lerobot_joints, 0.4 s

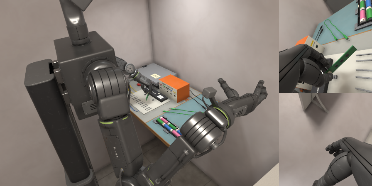R joints -5 20 55 137 82 -65 73, 395 -365 502, 61 78 13, 79 -60 -9, 81, tips 13 -10 103, 18 89 104, 3 90 105, -11 90 102, -24 88 86. L joints 4 73 -43 95 103 -18 -52, 412 369 77, 10 -2 -100, -77 63 -9, 3, tips 13 -31 104, 20 -47 105, 6 -46 105, -9 -35 47, -18 -35 43. Torso joints 866. Base. Camera -10 -726 805, 27 81 -52, 92 -38 -12
{"right_j1.pos": -4.8, "right_j2.pos": 19.9, "right_j3.pos": 55.2, "right_j4.pos": 136.6, "right_j5.pos": 81.9, "right_j6.pos": -65.3, "right_j7.pos": 72.8, "right_grip.pos": 100, "right_thumb_x.pos": 12.5, "right_thumb_y.pos": -10.3, "right_thumb_z.pos": 103.3, "right_index_x.pos": 17.8, "right_index_y.pos": 89.0, "right_index_z.pos": 104.3, "right_middle_x.pos": 3.3, "right_middle_y.pos": 89.6, "right_middle_z.pos": 105.3, "right_ring_x.pos": -10.6, "right_ring_y.pos": 89.9, "right_ring_z.pos": 102.2, "right_little_x.pos": -23.6, "right_little_y.pos": 87.9, "right_little_z.pos": 85.8, "left_j1.pos": 4.3, "left_j2.pos": 73.3, "left_j3.pos": -42.9, "left_j4.pos": 95.2, "left_j5.pos": 103.2, "left_j6.pos": -18.0, "left_j7.pos": -52.4, "left_grip.pos": 4, "left_thumb_x.pos": 13.1, "left_thumb_y.pos": -30.5, "left_thumb_z.pos": 103.6, "left_index_x.pos": 19.9, "left_index_y.pos": -46.8, "left_index_z.pos": 105.1, "left_middle_x.pos": 5.6, "left_middle_y.pos": -46.2, "left_middle_z.pos": 105.1, "left_ring_x.pos": -8.8, "left_ring_y.pos": -35.1, "left_ring_z.pos": 46.9, "left_little_x.pos": -18.4, "left_little_y.pos": -34.8, "left_little_z.pos": 42.7, "t1.pos": 866.1, "forward.pos": 0.0, "left.pos": 0.0, "turn_left.pos": 0.0}

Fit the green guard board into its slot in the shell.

{"right_j1.pos": -4.7, "right_j2.pos": 19.9, "right_j3.pos": 55.1, "right_j4.pos": 136.5, "right_j5.pos": 81.9, "right_j6.pos": -65.3, "right_j7.pos": 72.8, "right_grip.pos": 100, "right_thumb_x.pos": 12.5, "right_thumb_y.pos": -10.3, "right_thumb_z.pos": 103.3, "right_index_x.pos": 17.8, "right_index_y.pos": 89.0, "right_index_z.pos": 104.3, "right_middle_x.pos": 3.3, "right_middle_y.pos": 89.6, "right_middle_z.pos": 105.3, "right_ring_x.pos": -10.6, "right_ring_y.pos": 89.9, "right_ring_z.pos": 102.2, "right_little_x.pos": -23.6, "right_little_y.pos": 87.8, "right_little_z.pos": 85.8, "left_j1.pos": 6.8, "left_j2.pos": 67.6, "left_j3.pos": -38.3, "left_j4.pos": 90.8, "left_j5.pos": 111.6, "left_j6.pos": -38.0, "left_j7.pos": -76.5, "left_grip.pos": 0, "left_thumb_x.pos": 13.9, "left_thumb_y.pos": -40.0, "left_thumb_z.pos": 100.4, "left_index_x.pos": 18.6, "left_index_y.pos": -42.1, "left_index_z.pos": 103.2, "left_middle_x.pos": 5.0, "left_middle_y.pos": -40.2, "left_middle_z.pos": 102.4, "left_ring_x.pos": -8.5, "left_ring_y.pos": -34.9, "left_ring_z.pos": 47.2, "left_little_x.pos": -18.0, "left_little_y.pos": -34.8, "left_little_z.pos": 43.0, "t1.pos": 866.1, "forward.pos": 0.1, "left.pos": 0.0, "turn_left.pos": 0.0}
